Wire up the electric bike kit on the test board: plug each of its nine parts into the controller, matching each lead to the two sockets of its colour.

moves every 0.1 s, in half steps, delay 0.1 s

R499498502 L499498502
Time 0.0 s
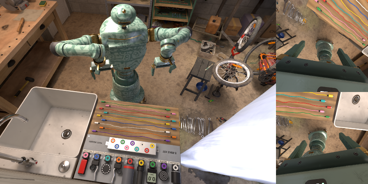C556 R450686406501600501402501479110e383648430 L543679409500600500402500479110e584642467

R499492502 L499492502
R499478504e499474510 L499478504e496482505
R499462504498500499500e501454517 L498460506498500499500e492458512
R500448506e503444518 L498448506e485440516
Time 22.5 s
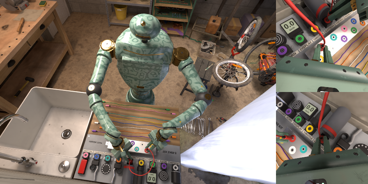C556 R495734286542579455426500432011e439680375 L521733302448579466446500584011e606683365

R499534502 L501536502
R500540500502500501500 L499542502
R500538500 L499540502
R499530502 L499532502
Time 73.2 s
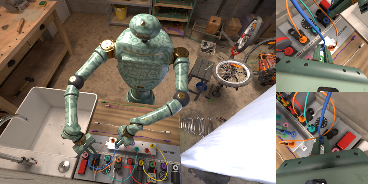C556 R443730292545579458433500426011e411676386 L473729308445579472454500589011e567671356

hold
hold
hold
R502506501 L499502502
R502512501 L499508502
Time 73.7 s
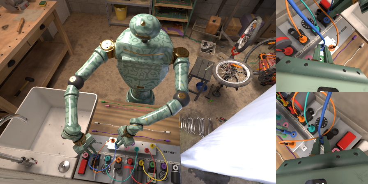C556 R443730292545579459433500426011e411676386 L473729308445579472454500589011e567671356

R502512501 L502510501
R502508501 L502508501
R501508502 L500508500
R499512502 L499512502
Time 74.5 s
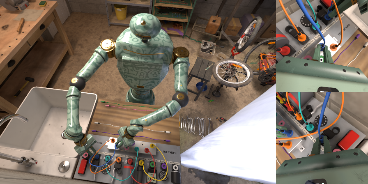C556 R443735292546578457432499426011e413680386 L473735308444578470453500588012e566675357

R502540501504500501500 L499534502
R502532501 L499532502
R502514501 L499514502
R501498502 L499498502
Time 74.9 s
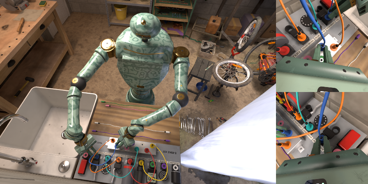C556 R443736292546577456432499427011e413681386 L473735308443577470453500588011e566676357

R501494502 L499494502
hold
hold
R501494502500500500512 L501494502498500499512
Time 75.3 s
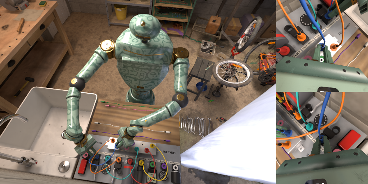C556 R444736292545579458432500426011e412680386 L473735308446579472454500589011e566675357

hold
L501496502
hold
R494488505 L507488504
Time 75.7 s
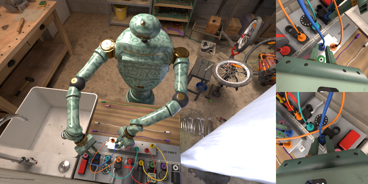C556 R444735292545579458432500426023e412680386 L473734308446579471454500589023e566674357

R485468514 L518468510
R479444523 L529442515e542454494
R479424529502498501500e460456523 L532420520e545442495
R486410527503496503500e470446516 L530406519503504497500e538440499
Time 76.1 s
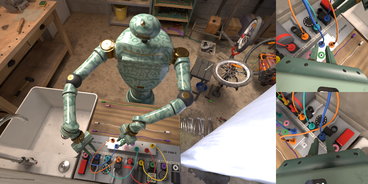C556 R440727295545579458432500426023e407676389 L478725311446579471454501589023e572669356

R494404521507492506500e489446503 L523400515506508493500e522440502
R499400516508488509500e505442491 L519396512505512489500
R502400515511484512500 L519396512506514487500
R503398520512484516500 L522396517508516486500
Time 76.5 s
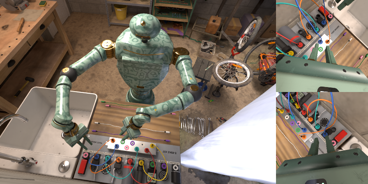C556 R439705299544583465438500422023e403664391 L483703313449583477459501591023e577655356

R505402526511484518500 L532402524510516482500
R507410540513486519500 L549414533508514479500
R508422559515486521500 L567428543507514477500
R512440579515486525500 L581450551507514475500
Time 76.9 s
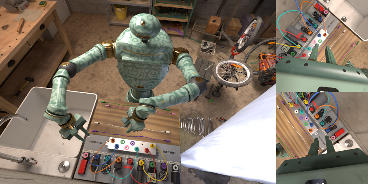C556 R440683309534592479448500414023e407648390 L494681320461591488471500596023e581640359

R515464596515486527500 L591472559509514471500
R515488603517486528500e477460535 L596492562509514469500
R513508602517486528500e480466532 L596506562510512467500e549466525
R514524598516488530500e486474525 L595520560508512467500
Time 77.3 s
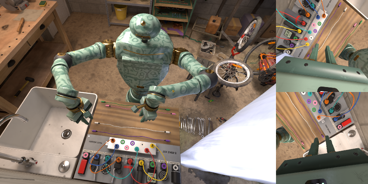C556 R443679330514599492457499409023e402640397 L515678333481598496481501598023e592632364

R514536592516488530500 L593530559506514464500
R512546585516488532500 L589542558507514462500
R511552576516488532500 L583548552507512462500
R510556570514488531500 L576554548505510464500
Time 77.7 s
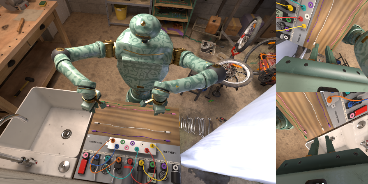C556 R446687347493600501465499406023e401637400 L532686344504600500489501599023e599629367

R510558566513490533500 L570560544505510464500
R508560563511490533500 L567562543505510462500
R509562559511490533500 L563562542503510461500
R509560555511490533500 L559562539501510463500
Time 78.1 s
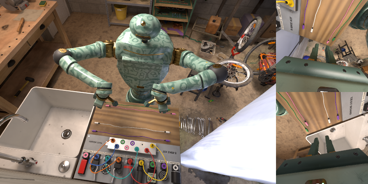C556 R448700361469595508473499404023e404635397 L548699353531595501497500600023e600629368

R509556553509492532500 L560560537500510465500
R509556553507492533500 L558558538500510465500
R507556552507490533500 L556558537500510465500
R508556550507490533500 L554558535498508464500
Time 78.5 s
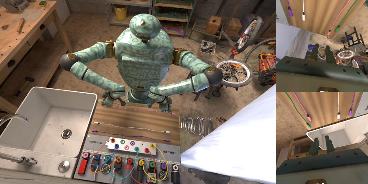C556 R450714373444582511480499402023e416635388 L561712362556583497505500600023e595631365

R507556546507492533500 L550560534496508463500
R507564540506494529500 L543566530497508468500
R504574528505494525500e570568460 L531576522497506474500e445570473
R503572518503496518500e550574471 L519576514499504483500
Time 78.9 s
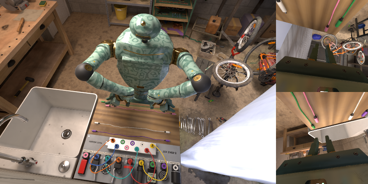C556 R451730383424564510486500401023e439646375 L572730369576564491512500599023e579643358

R502558507 L508562507500502494500
R501540502 L501542502
R501524502 L499524502
R500512500 L499510502
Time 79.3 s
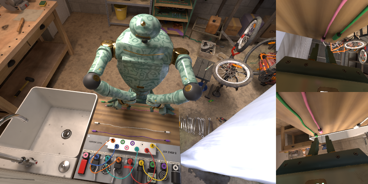C556 R452740384422562510487500401023e443654373 L573739369578561490513500599023e576652356

R500504500 L500504500
hold
hold
R493508502500498500500 L506508500
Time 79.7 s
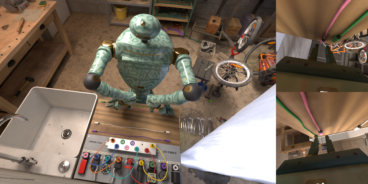C556 R452741384422562510487500401023e443656372 L573741369578562490513500599023e576653356

R489518503 L513518500e517528499
R491520503 L511520499e521532498
R496518501 L506516500e513528500
R496512501 L504512501e515524500
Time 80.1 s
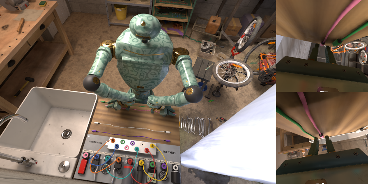C556 R450744384422562510488500401023e441658372 L575744369578562490512500599023e579658356

R498508501 L502508501e510518501
Le506508500
hold
hold
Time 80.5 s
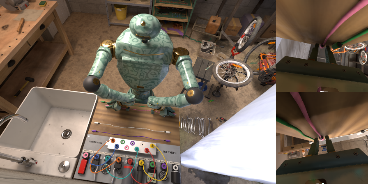C556 R449746384422562510487500401023e441660372 L576746369578562490513500599023e582661356

R500498500499500502477 L500500500501500498477
hold
R499500502500500500500
L499498502
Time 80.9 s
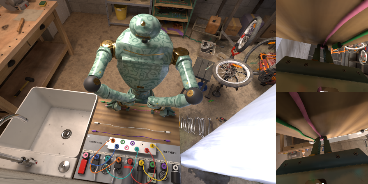C556 R449746384422561510488500401011e442660372 L576746369578561490513500599011e581661356

R501496502 L499494502499500502500
R502476499501502496500 L496476499499498504500
R502454494500504492500 L491454495500494508500
R499438489496510484500 L483438493502490515500
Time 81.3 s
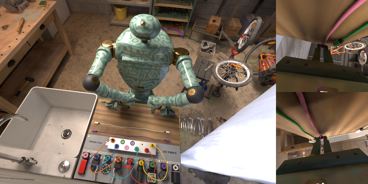C556 R450742383423563511487500401011e441658373 L575742369577563491511500599011e582659356

R498432485495518475500e424440532 L479430487503484524500e559442518
R496436478494520471500e411454540 L474434482502480530500e570454523
R492444472494520471500 L471444479500480529500
R484452462492524472500 L465452471498478529500
